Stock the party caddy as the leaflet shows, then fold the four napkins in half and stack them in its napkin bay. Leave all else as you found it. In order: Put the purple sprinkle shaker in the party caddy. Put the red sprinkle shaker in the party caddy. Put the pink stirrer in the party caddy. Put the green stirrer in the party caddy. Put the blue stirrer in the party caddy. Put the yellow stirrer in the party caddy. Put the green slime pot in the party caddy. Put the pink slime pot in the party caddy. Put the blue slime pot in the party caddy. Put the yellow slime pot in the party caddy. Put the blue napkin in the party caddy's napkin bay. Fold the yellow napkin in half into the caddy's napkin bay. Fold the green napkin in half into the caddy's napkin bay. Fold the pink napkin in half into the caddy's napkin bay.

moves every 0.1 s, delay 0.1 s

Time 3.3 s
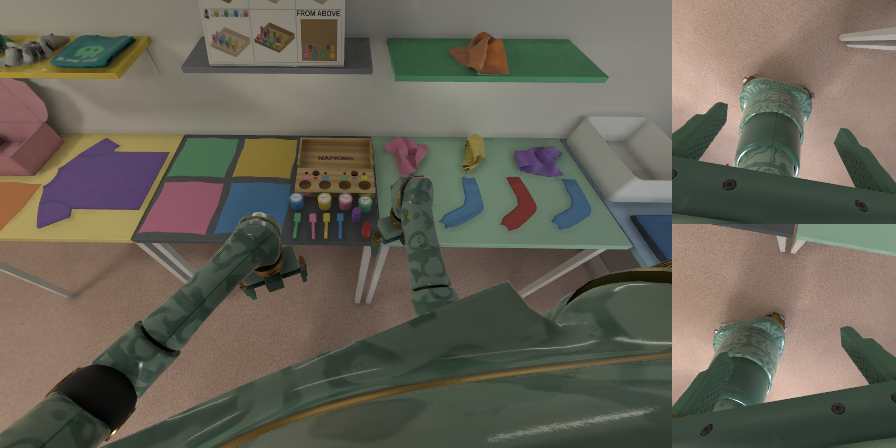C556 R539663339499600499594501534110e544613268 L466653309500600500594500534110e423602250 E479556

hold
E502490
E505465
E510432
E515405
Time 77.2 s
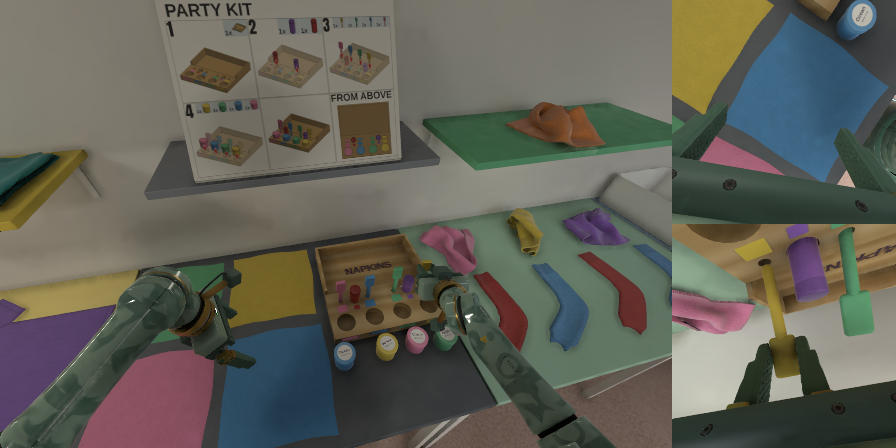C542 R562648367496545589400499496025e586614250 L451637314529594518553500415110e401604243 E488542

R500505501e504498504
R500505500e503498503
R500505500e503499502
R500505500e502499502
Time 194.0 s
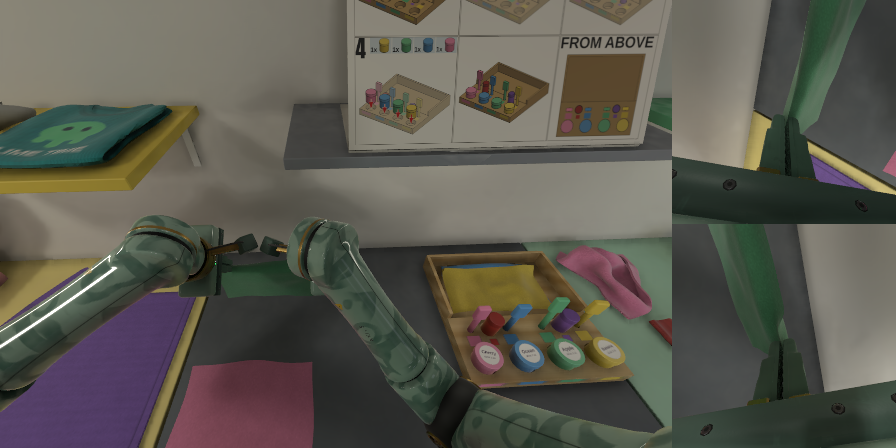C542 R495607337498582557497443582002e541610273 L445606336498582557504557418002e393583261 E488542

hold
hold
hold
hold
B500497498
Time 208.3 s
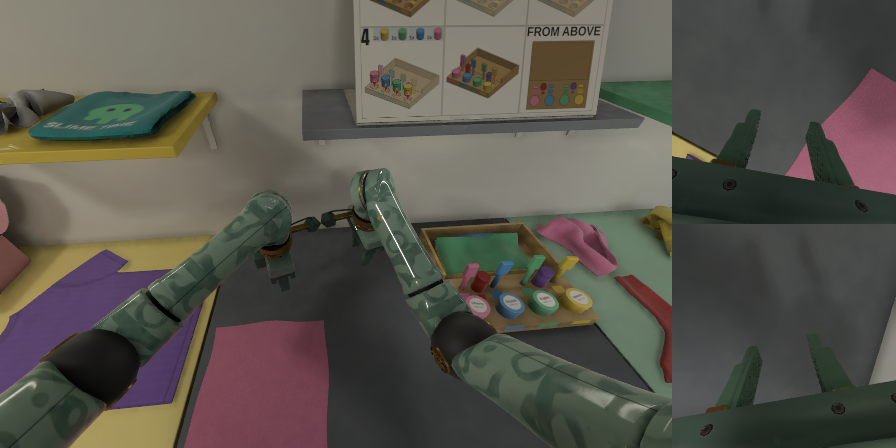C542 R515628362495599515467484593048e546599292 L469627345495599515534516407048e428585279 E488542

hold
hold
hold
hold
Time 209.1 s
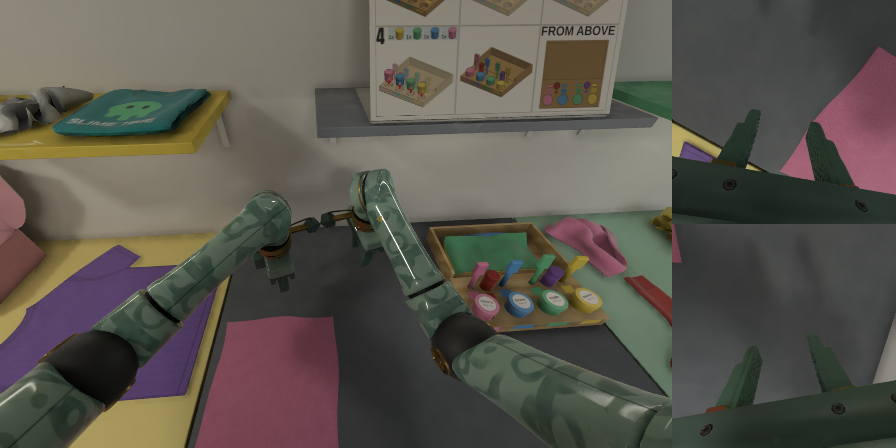C542 R514628358495599514469485594048e547601289 L467628342495599514532515406048e425587277 E488542

R488504463497505499500 L486505472497505499500
R488505463497505500500 L486505471497505500500
R488506462497504500500e510510488 L486505471497505500500
R488505461496504499500 L485505471496505499500
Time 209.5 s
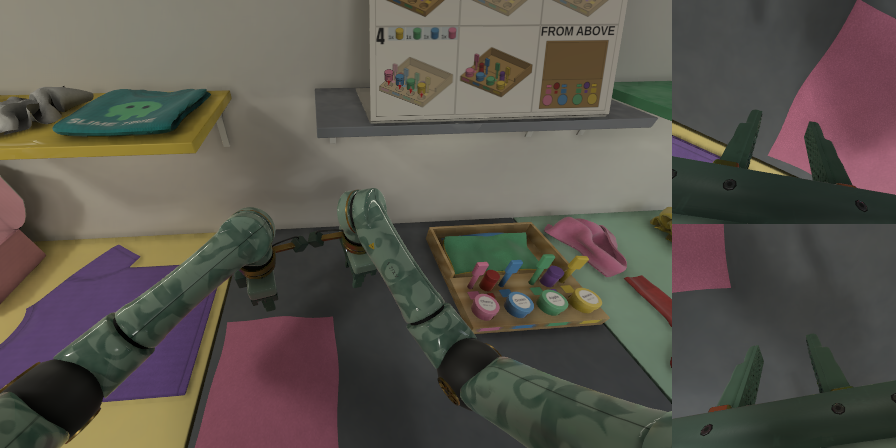C542 R508630342497599511475488596045e550606282 L461630330497599512525512404045e415591270 E488542

R488505461496505499500 L485506471496505499497
R487505463496505500500 L485505471497505500500
R487505462496505500497e510504495 L485505471497505500500
R488505462497505500500e514501501 L486505471496505499500
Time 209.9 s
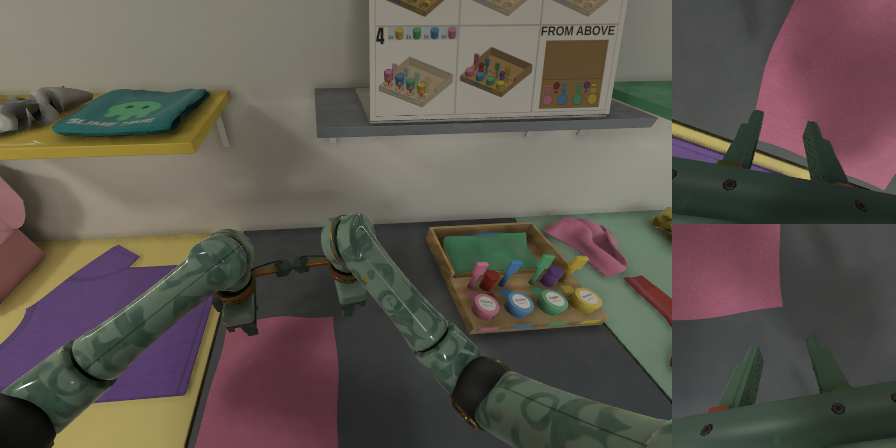C542 R503633326498600507482493598045e554609279 L455632318498600508518508402042e405593262 E488542

R488506462497505500500e513500502 L485505471496505499500
R488505462496505500500e508499501 L485505471496505500500
R488504462496505500500e504499500 L486505472497505500500
R489504468497504500500e501500499 L488505475497504500497
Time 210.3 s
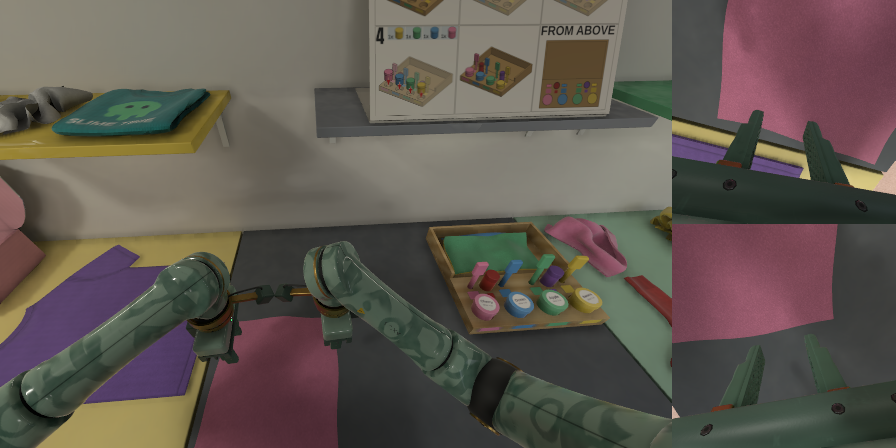C542 R498635309500600503490497599042e558609279 L448635305499600503510503401042e396594253 E488542

R492503475497503500497e499501499 L491504480498503500497
R496502486e499501500 L495501490
R499501495 L498500497499500500500
hold
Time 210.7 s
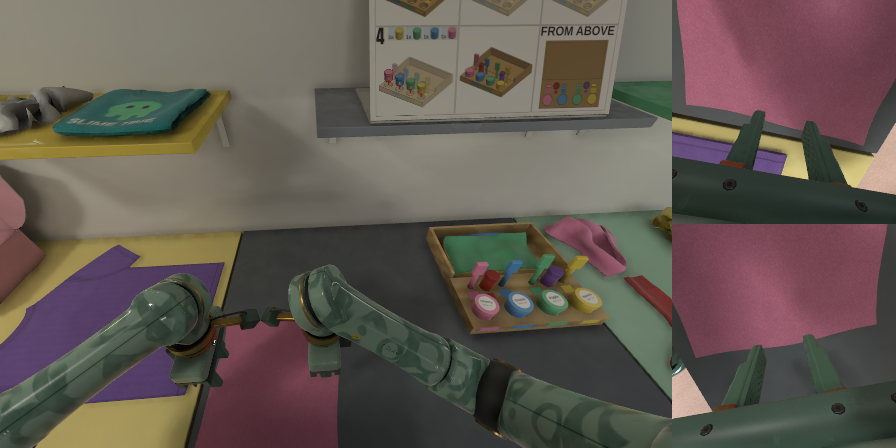C542 R495636301500600500493500600039e558609279 L445636298500600501507501400039e393594249 E488542

hold
hold
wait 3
R499499500
R498499500
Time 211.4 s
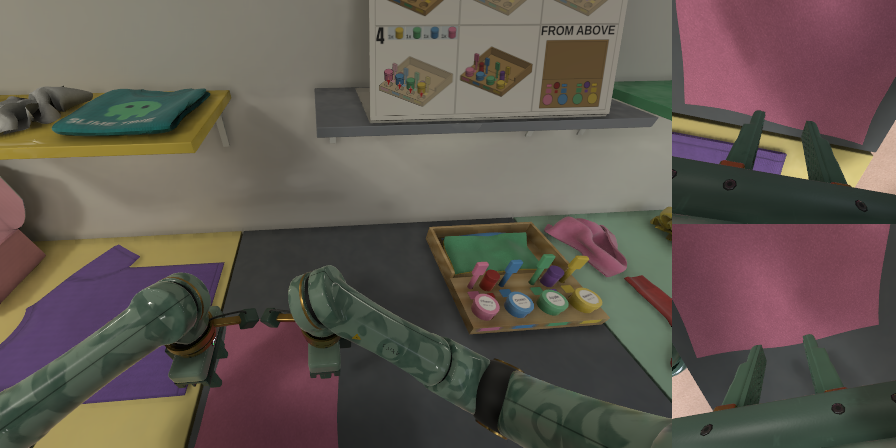C542 R495636301500600500493500600039e558609279 L445636298500600500507500400039e393594249 E488542

hold
hold
hold
R501507498 L500506499
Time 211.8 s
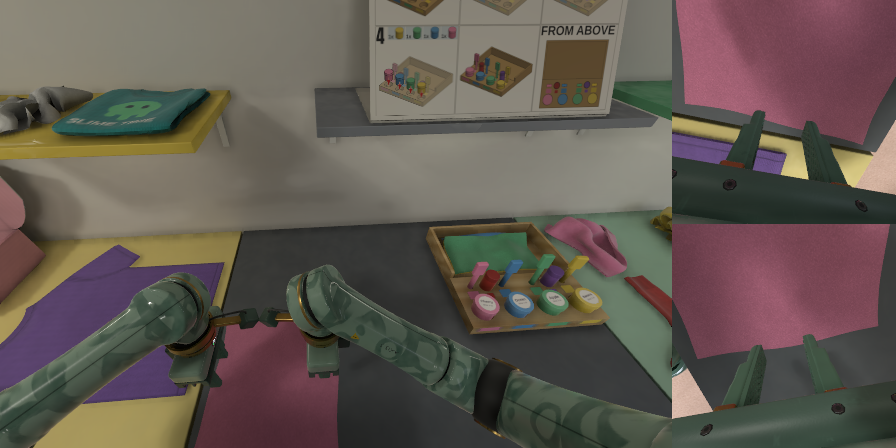C542 R494636301500600500493500600039e557609279 L445636298500600500507500400039e393594249 E488542

R501515497 L500513499
R500519496 L500518498
R500521496 L500519498e508512488
R500520496 L500518498
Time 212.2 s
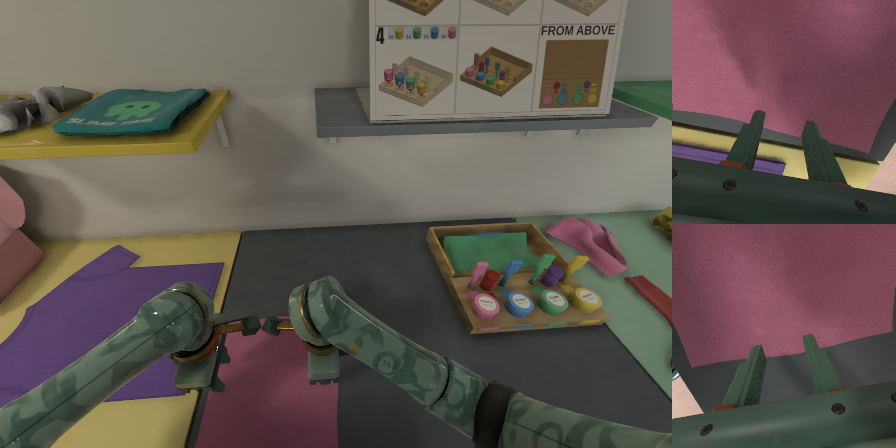C542 R494644299500600499493501600039e555614269 L445643298500600500507500400039e396598246 E488542

R500516497 L500515498
R500511499 L500510499
R500506500 L500506500
R500503499 L500504500
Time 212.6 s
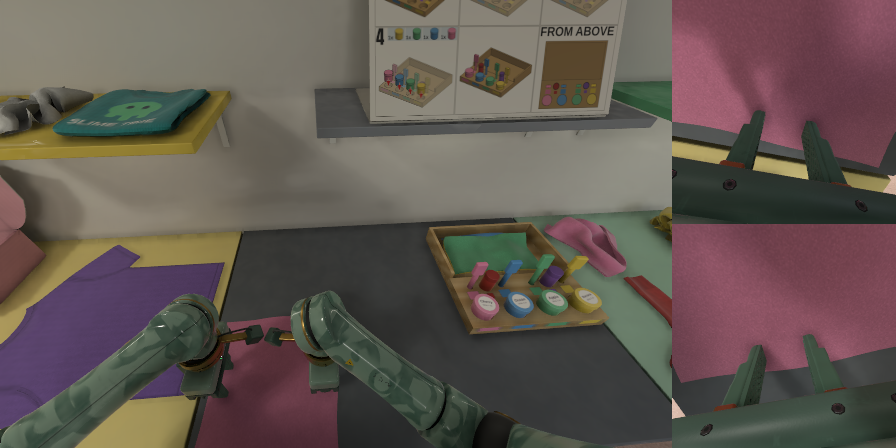C542 R494650299500600500493500600039e553616263 L445649298500600500507500400039e397600243 E488542

R501502500
L500501500
hold
R500502500
hold
R501502500501500500497 L500501500500500500497
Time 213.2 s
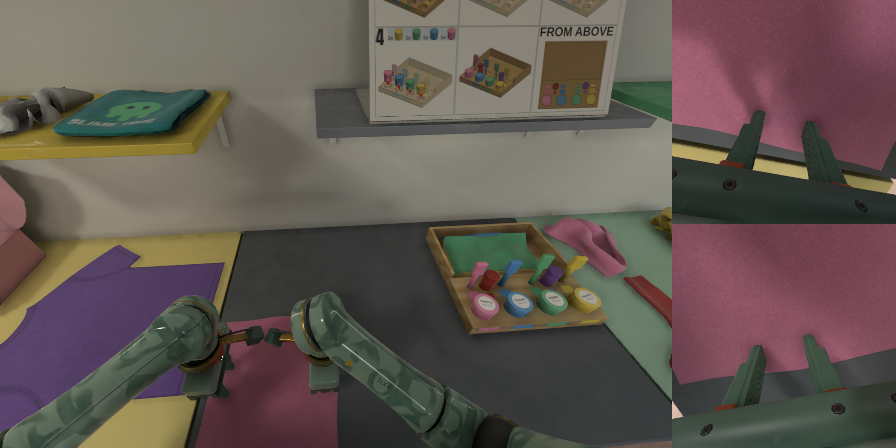C542 R494650299500600500493500600039e553616263 L444649298500600500507500400039e397600243 E488542

hold
R500503501501500500495 L500502499500500500494
hold
R501503501500500500497 L500502500500500499497
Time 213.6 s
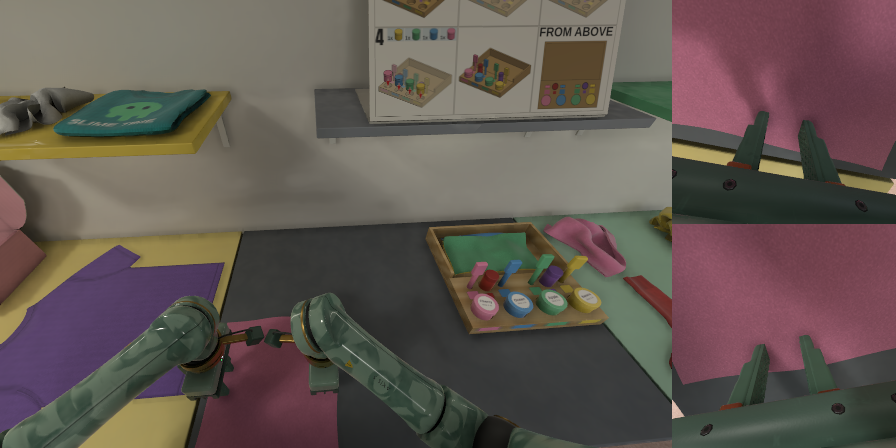C542 R494650299500600500493500600032e553616263 L444649298499600501507501400032e397600243 E488542

hold
hold
R501502502501500500496 L500502500500500500497
hold
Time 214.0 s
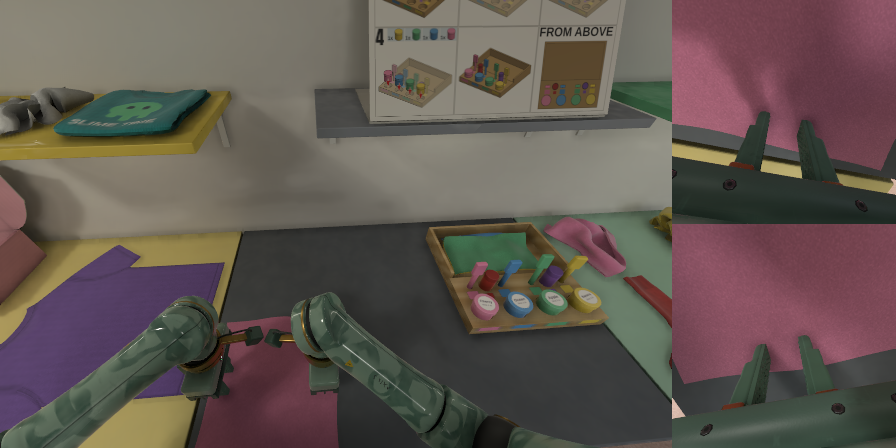C542 R494650299500600499493501600027e553616263 L444649298500600501507501400027e397600243 E488542

L500502500500500500497
hold
R500502502501500500495 L500502500500500500497
hold
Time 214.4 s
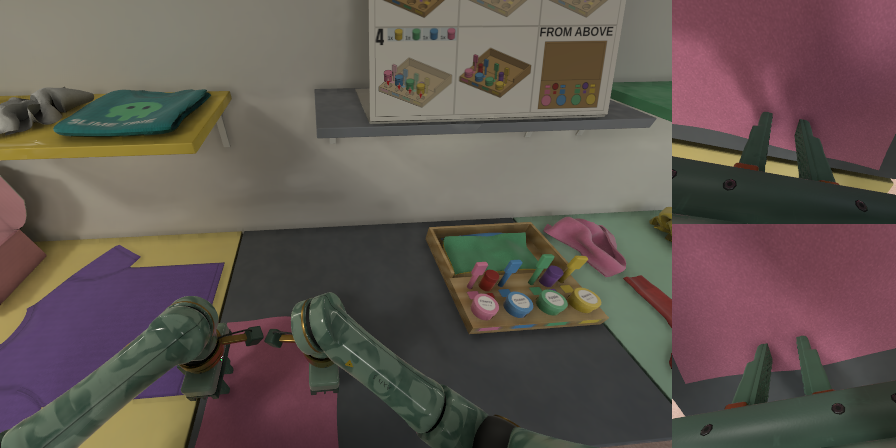C542 R494650299500600499493501600023e553616263 L444649298500600501507501400022e397600243 E488542

R501502501501500499497 L500502500500500500497
hold
hold
R500502502501500500496 L500502500500500500496
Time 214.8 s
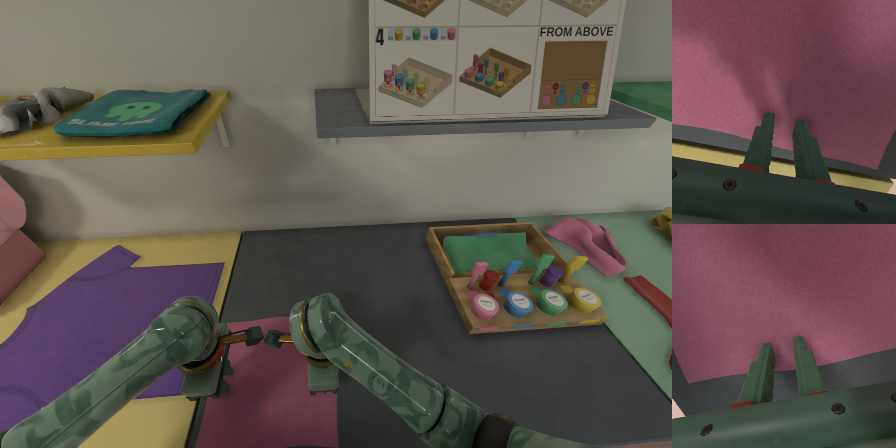C542 R494650299500600500493500600020e553616263 L445649298500600501507501400020e397600243 E488542

hold
R501502502501500500494 L500502500500500500495
hold
L500502500500500500497
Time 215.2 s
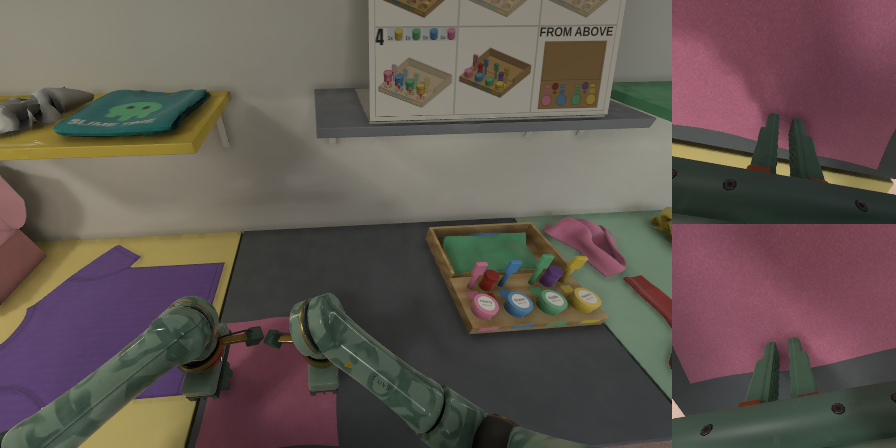C542 R494650299500600500493500600012e553616263 L445649298500600501507501400012e397600243 E488542

hold
R500502502500500500496 L500502501499500500497
hold
L500502500500500500506
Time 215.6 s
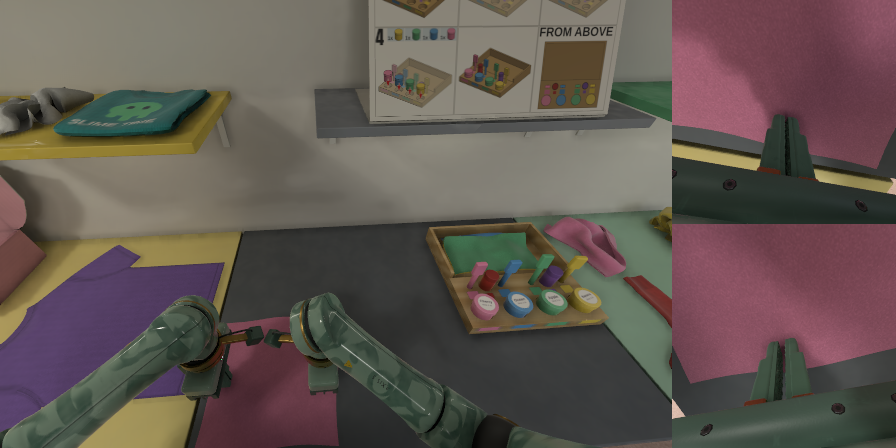C542 R494650299500600499493501600005e553616263 L444649298500600500506500400001e397600244 E488542

hold
R501502502501500500495 L500502500500500500495
hold
hold
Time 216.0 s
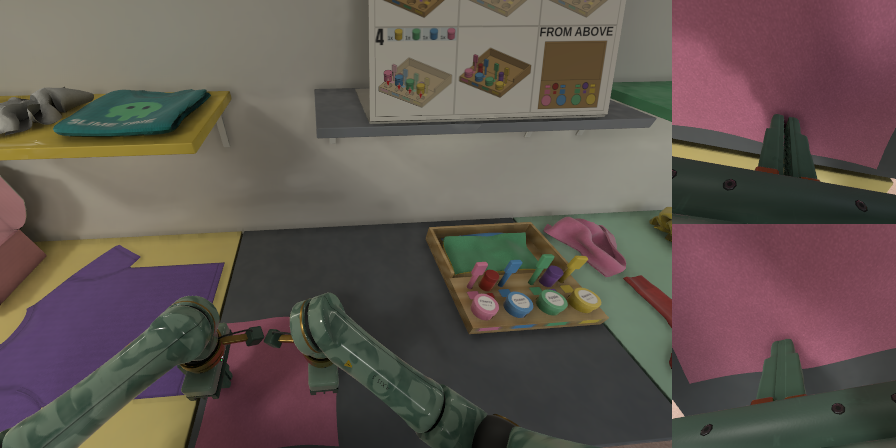C542 R494650299500600500493500600000e553616263 L445649298500600500506500400000e397600243 E488542

hold
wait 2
R501498501e503499505 L500497500
R501493501500500500520 L500493501500500500520
R500490503 L500490503
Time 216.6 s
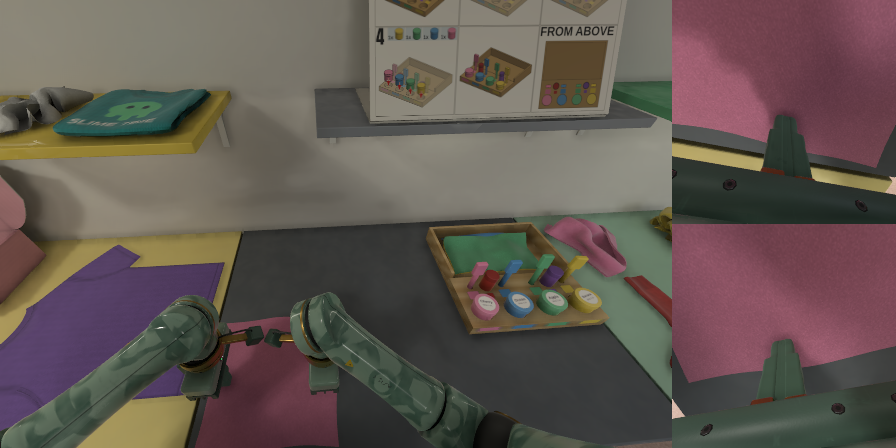C542 R494648299500600500494500600015e554615264 L445648298500600500506500400015e397600243 E488542

R500490505500500500525 L500490504500500500525
L500494503
R500498501
hold
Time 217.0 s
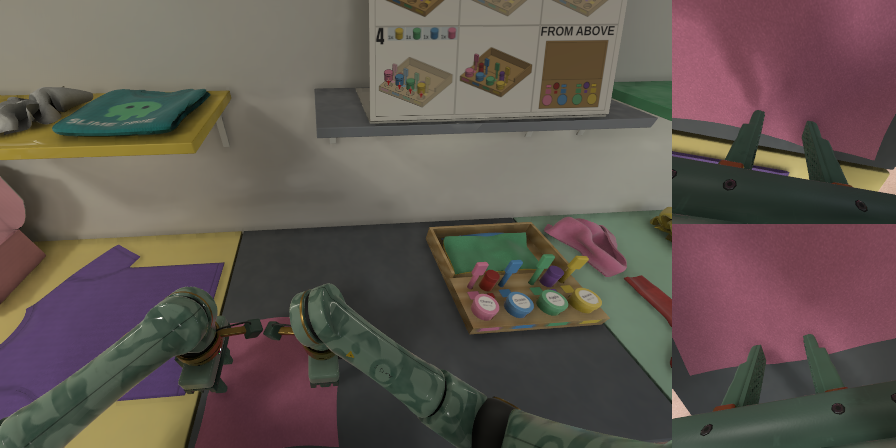C542 R494646300500600500494500600040e555614268 L445645299500600500506500400040e396599245 E488542

hold
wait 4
L499500500
hold
L500500499
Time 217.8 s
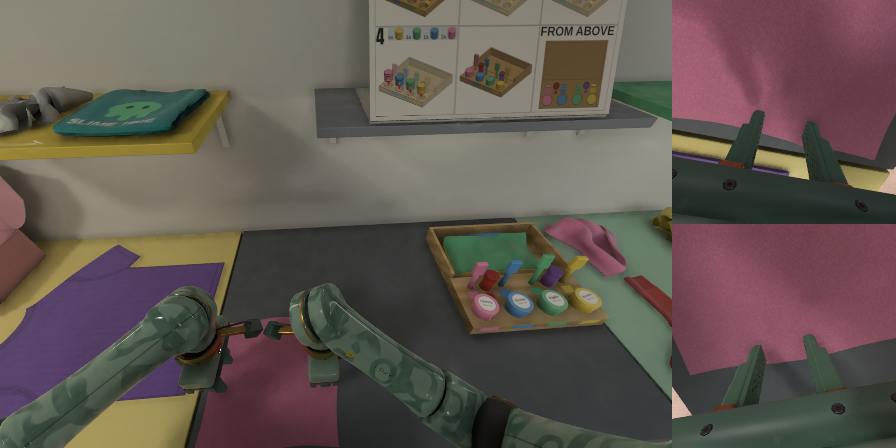C542 R494646300500600500494500600040e554614268 L444645299500600500506500400040e396599245 E488542

hold
hold
R500503500 L500503500
R500506501 L500506500
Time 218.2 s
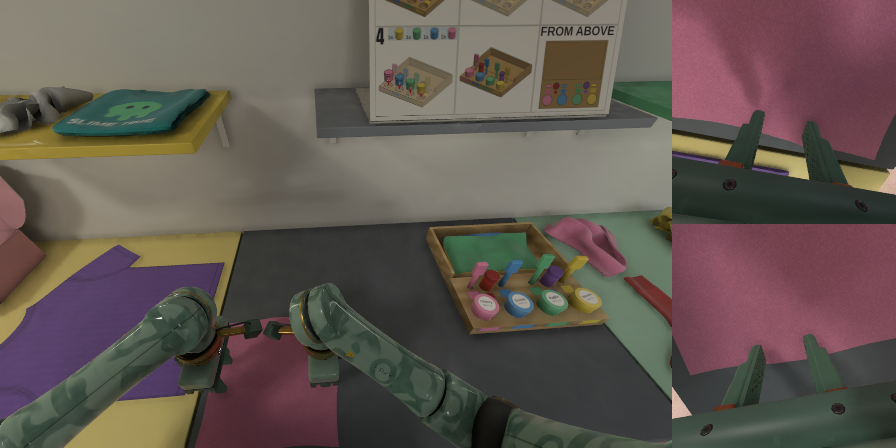C542 R494646300500600500494500600040e554615267 L444645299500600500506500400040e396599245 E488542

R500507501 L500507500
R500507500 L500506500
R500505500 L500505500
R500503500 L500504500
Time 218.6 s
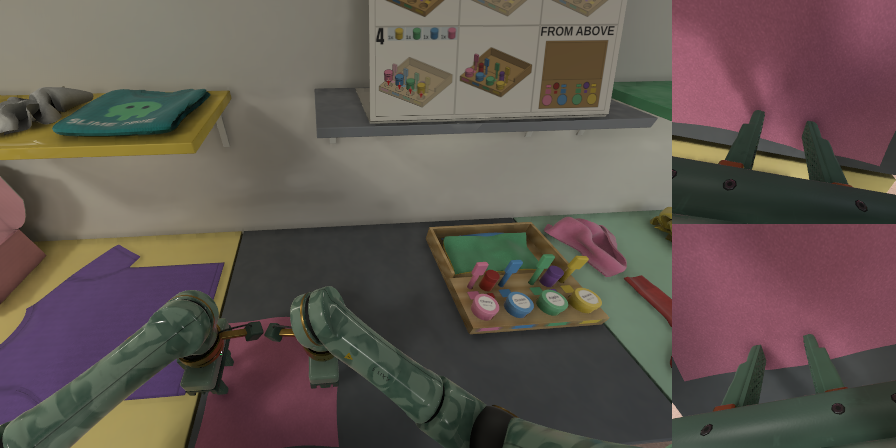C542 R494649301500600500494500600040e553615264 L444648299500600500506500400040e397600244 E488542

R500503500 L501503500
R500503500 L501502499
hold
hold
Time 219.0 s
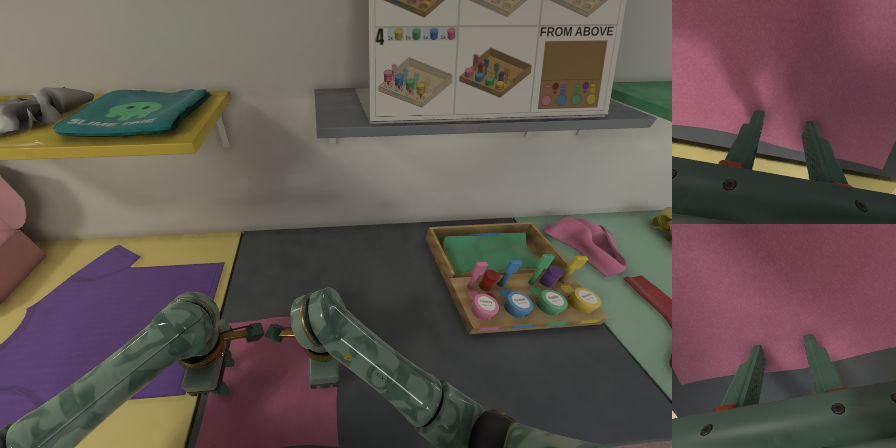C542 R494650301500600500493500600040e553616264 L444649299499600500506501400040e397600244 E488542

R501502500501500500496 L500502500500500499496
hold
hold
hold
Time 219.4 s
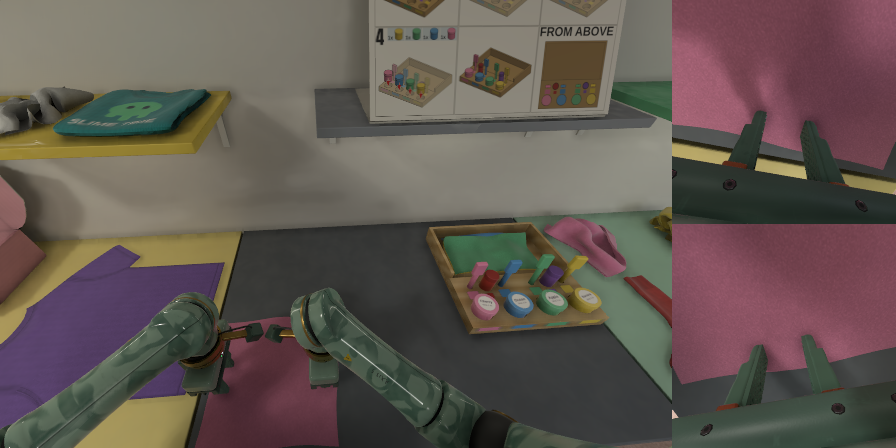C542 R494650301500600500493500600037e553616264 L444649299500600501507501400036e397600244 E488542

R500503500500500500496 L500502499500500500496
hold
R500502501501500500497 L500502500499500500497
hold
